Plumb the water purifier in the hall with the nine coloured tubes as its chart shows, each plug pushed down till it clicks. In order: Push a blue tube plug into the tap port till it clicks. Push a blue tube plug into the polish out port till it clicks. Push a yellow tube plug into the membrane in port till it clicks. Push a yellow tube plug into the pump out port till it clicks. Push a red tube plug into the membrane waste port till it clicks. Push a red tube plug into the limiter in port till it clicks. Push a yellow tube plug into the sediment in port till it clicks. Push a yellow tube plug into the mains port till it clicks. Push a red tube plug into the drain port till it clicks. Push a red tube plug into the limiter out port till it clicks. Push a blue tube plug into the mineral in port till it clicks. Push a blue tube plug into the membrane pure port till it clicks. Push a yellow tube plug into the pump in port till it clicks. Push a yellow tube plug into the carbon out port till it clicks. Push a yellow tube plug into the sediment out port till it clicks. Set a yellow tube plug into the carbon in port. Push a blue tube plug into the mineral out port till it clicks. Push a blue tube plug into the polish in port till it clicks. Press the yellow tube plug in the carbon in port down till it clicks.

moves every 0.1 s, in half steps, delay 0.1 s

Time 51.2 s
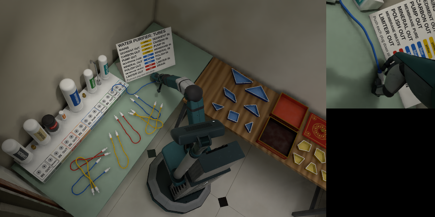C563 R533895507521595524427499568016t517525606i517568607m506543574e573784418

Rt501505500i501495500
hold
hold
Ri500495500
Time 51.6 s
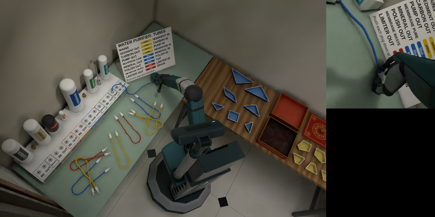C563 R533895507521595524427499568010t517529607i518564607m506543574e573784418

Rt500502500i500495500
Rt500502500i500495500
Rt500503500i501495500
Rt500500499i500499500
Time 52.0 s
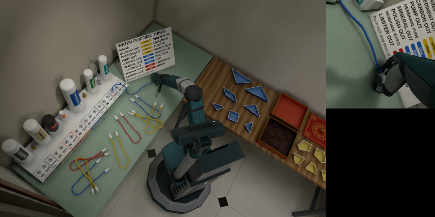C563 R533895507521595524427499568006t517531607i518559608m506543574e573784418

Rt501505497i501495497m500500499
Rt501512494i502490493m500500497
Rt502516492i503486491
Rm500500497
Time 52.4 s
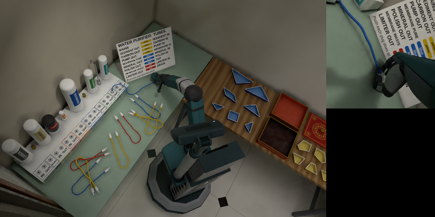C563 R533895507521595524427499568003t518533606i519558607m507543572e573784418

Rt502516492i503485492m500500497
Rm500500497
Rm500500497
R500498500m500500497
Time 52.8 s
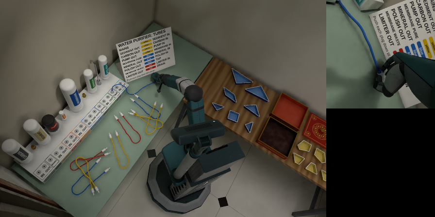C563 R533895507521595524427499568002t518534606i519558607m507543569e573784418

R500494500
R500484500m500500497
R500458500501502502500
R501434498504504505500
